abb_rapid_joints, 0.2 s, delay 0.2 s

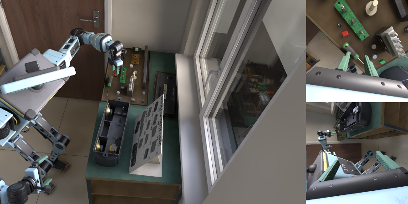R joints 112 88 -69 110 149 -81 -1, 397 -322 233, -6 85 -52, 36 -47 -80, 110. L joints 123 105 -81 116 -86 99 69, 325 551 129, 0 -1 -100, 84 -53 1, 40. Torso joints 331. Base. Camera 943 -758 1461, -15 65 -75, 92 36 13
T_ROB_R: MoveAbsJ [112.1,88.0,-69.1,109.6,148.5,-80.6,-1.1], vmax, fine, tool0;
T_ROB_R: g_MoveTo 110.0;
T_ROB_L: MoveAbsJ [123.2,104.7,-81.0,115.6,-85.6,98.8,68.9], vmax, fine, tool0;
T_ROB_L: g_MoveTo 40.5;
Set_torso [330.5];
Set_base [0.0,0.0,0.0];

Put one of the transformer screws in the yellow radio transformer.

T_ROB_R: MoveAbsJ [112.0,88.0,-69.2,109.6,148.5,-80.5,-1.2], vmax, fine, tool0;
T_ROB_L: MoveAbsJ [123.2,111.1,-85.0,106.1,-88.7,95.8,58.7], vmax, fine, tool0;
Set_torso [331.5];
Set_base [-0.1,0.2,0.0];
